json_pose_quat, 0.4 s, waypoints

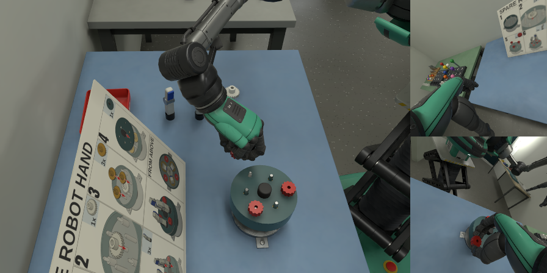R 518 -252 129, 1 1 -100, -47 88 0, 19, tips 13 28 124, 24 61 125, 7 63 125, -10 43 56, -22 42 51. L 543 178 242, 0 0 -100, -100 0 0, 96, tips 15 12 123, 21 -106 124, 4 -106 125, -12 -107 122, -28 -104 102. Base. Camera 849 8 686, -42 -46 -78, -75 66 2
{"right": {"position": [0.518, -0.252, 0.129], "rotation": [0.005, -0.245, 0.970, 0.001], "gripper": 0.019, "thumb": [0.013, 0.028, 0.124], "index": [0.024, 0.061, 0.125], "middle": [0.007, 0.063, 0.125], "ring": [-0.010, 0.043, 0.056], "little": [-0.022, 0.042, 0.051]}, "left": {"position": [0.543, 0.178, 0.242], "rotation": [0.001, 0.707, -0.707, 0.000], "gripper": 0.096, "thumb": [0.015, 0.012, 0.123], "index": [0.021, -0.106, 0.124], "middle": [0.004, -0.106, 0.125], "ring": [-0.012, -0.107, 0.122], "little": [-0.028, -0.104, 0.102]}, "base": [0.000, 0.000, 0.000]}

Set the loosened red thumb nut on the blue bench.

{"right": {"position": [0.509, -0.301, 0.105], "rotation": [0.009, 0.111, 0.994, 0.000], "gripper": 0.004, "thumb": [0.014, 0.035, 0.122], "index": [0.023, 0.058, 0.124], "middle": [0.006, 0.057, 0.123], "ring": [-0.010, 0.042, 0.056]}, "left": {"position": [0.542, 0.178, 0.242], "rotation": [0.000, 0.707, -0.707, 0.000]}}
